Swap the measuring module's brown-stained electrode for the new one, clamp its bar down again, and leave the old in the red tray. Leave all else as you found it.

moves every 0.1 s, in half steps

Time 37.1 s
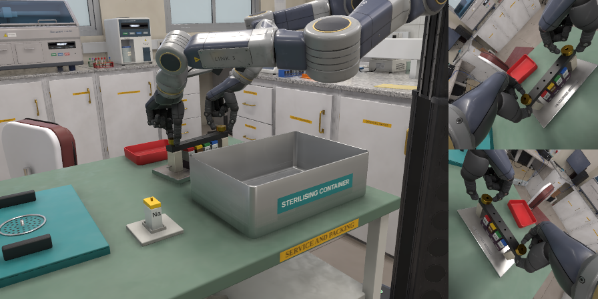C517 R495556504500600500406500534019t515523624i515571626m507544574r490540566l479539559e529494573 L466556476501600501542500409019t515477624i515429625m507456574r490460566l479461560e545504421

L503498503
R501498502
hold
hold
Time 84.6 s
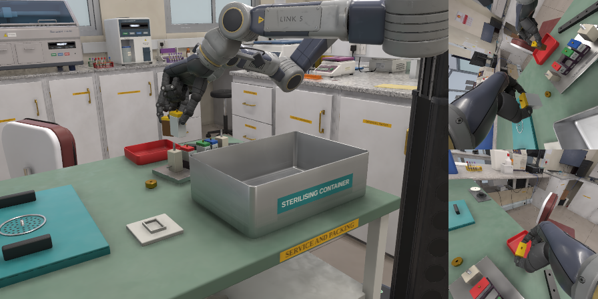C517 R457552509477588460407492536018t515523624i515566625m507545563r490541557l478541551e549531573 L473537458463590479563508423018t515477624i516434625m507455562r490459556l478458551e569494400

R440524562499464503500 L525482616501490502500r500498499
R464526539499478503500r500501499 L525492616501490502500e433508545
R487528517 L523508610500492500500e431514554
R499520504 L517538579500494500500e454530547
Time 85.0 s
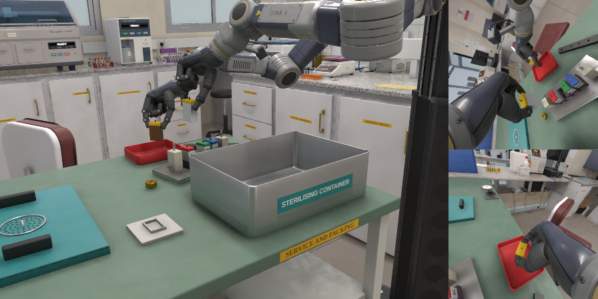C517 R448558517484588455402492519018t515523624i515566625m507545562r490542556l478542551e548529579 L477536483464590477568509427018t515477624i516434625m507455562r490457556l478458551e555496409

L510564545
L506560519
L506542504
R503498501 L503520501
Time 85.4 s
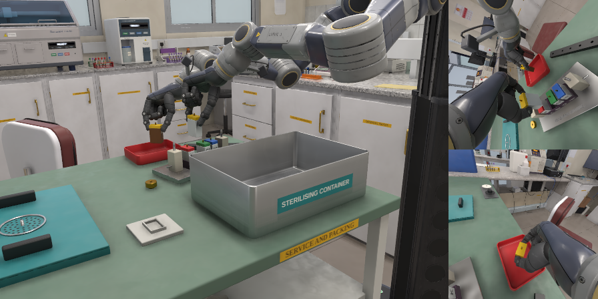C517 R448559517484588455402491519018t515523624i515566625m507545562r490543556l478542551e548530579 L478548489464590476569509428018t515477624i516434625m507455562r490457556l478458551e553504413

L503506501
hold
hold
R503514501 L503504501
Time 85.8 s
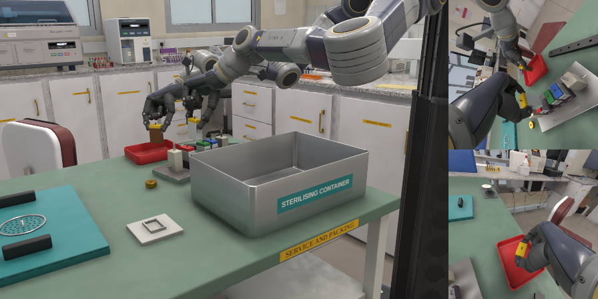C517 R448559517484588455402491519018t515523624i515566625m507545562r490543556l478542551e548530579 L478549489464590476569509428018t515477624i516434625m507455562r490457556l478458551e553505414

R503530501 L503510501
R503536501 L501518502499498498500
R503532501 L501524504
R504526499 L503526503498500501500
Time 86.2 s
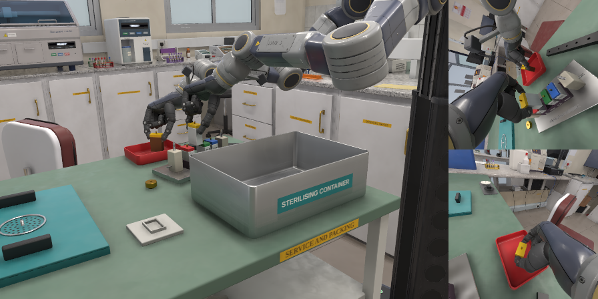C517 R448566517484588455402492519018t515523624i515566625m507545562r490543556l478542551e550531578 L478553489465591476570508429018t515477624i516434625m507455562r490457556l478458551e553507415

R504518499 L503526503
L503522501e497504505
R503500501 L503516501e497500503
L503510501e499504504
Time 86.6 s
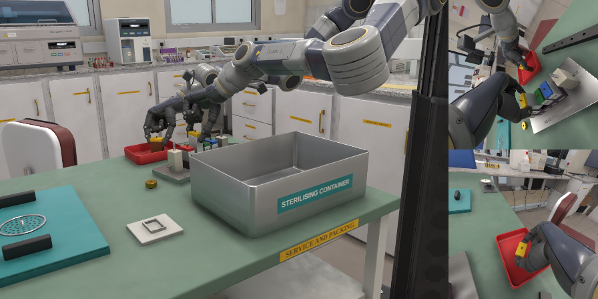C517 R448569517483588455402491519018t515523624i515567625m507545562r490543556l478542551e550532577 L478559489464590475570508429018t515477624i516434625m507455562r490457556l478458551e554509415

L503506501e499504504
Lt503480495e499502503
hold
hold
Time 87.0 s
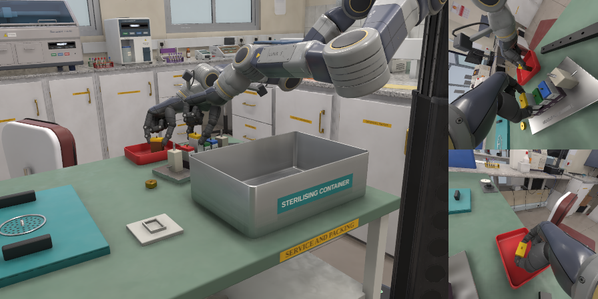C517 R448569517484588455402491519018t515523624i515567625m507545562r490543556l478542551e550531577 L478560489464590475570508429018t516478624i516434625m507455562r490457556l478458551e554510416

hold
L500500500499500498500
L500504500
L501506502497500499500
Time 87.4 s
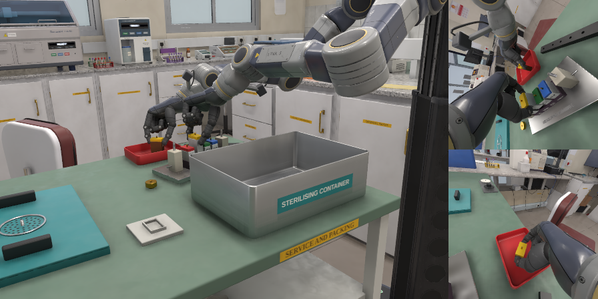C517 R448569517484588455402491519018t515523624i515567625m507545562r490543556l478542551e550531577 L478560489465590475570507429018t517478625i516434625m507455562r490457556l478458551e554509416

R503500501 L503508501
L502510499
L502510499
L503510501
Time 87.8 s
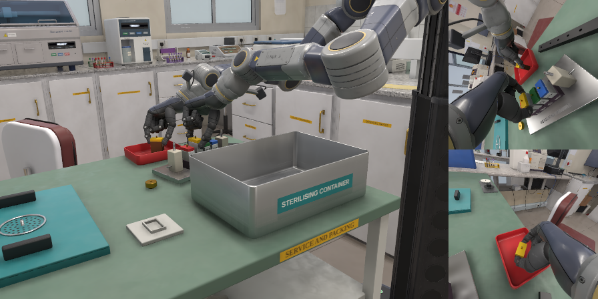C517 R448569517484588455402491519018t515523624i515567625m507545562r490543556l478542551e550531577 L478562489466590474570506429018t517478625i516434625m507455562r490457556l478458551e554510416

L503510501
L503510501
L503510501
L503508501
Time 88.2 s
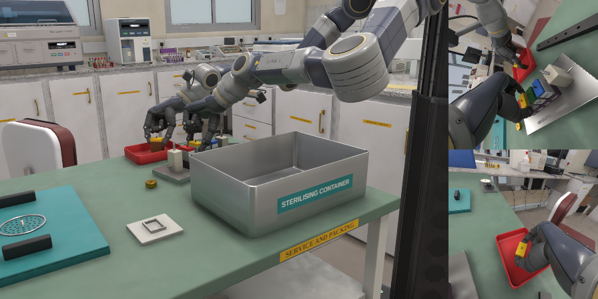C517 R448569517484588455402491519018t515523624i515567625m507545562r490543556l478542551e550531577 L478565489466590474570506429018t517478625i516434625m507455562r490457556l478458551e555512417

L503508501
L503506501
L503504501
hold
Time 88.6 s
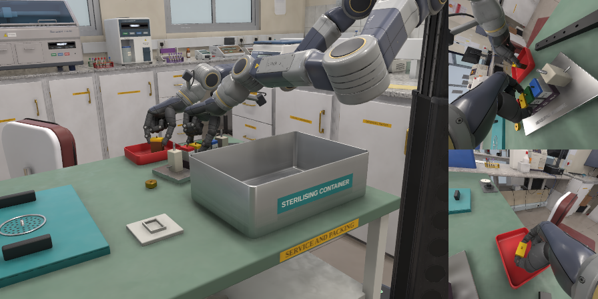C517 R448569517484588455402491519018t515523624i515567625m507545562r490543556l478542551e550531577 L478566489465590474570506429018t516477624i516434625m507455562r490457556l478458551e555513417

hold
Rt501514497i502486496 Lt501484496i501513496
Rt500505499i500495499 Lt500495499i500505499
Rt500499500i500501500 Lt500501500i500499500
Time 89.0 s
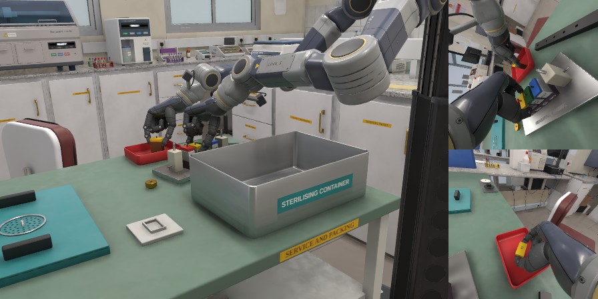C517 R448569517484588455402491519019t515523624i515568625m507545562r490543556l478542551e550531577 L478566489465590474570506429019t515478624i515433625m507455562r490457556l478458551e555513417

R503498501t500498500i500502500 Lt501502500i501498500
Rt500497500i501503500 Lt501503500i501497500
Rt500496500i500503500 Lt501504500i501497500
Rt500492500i500509500m500499505r500500503l500498504 Lt500507500i500491500m500501505r500502504l501502502
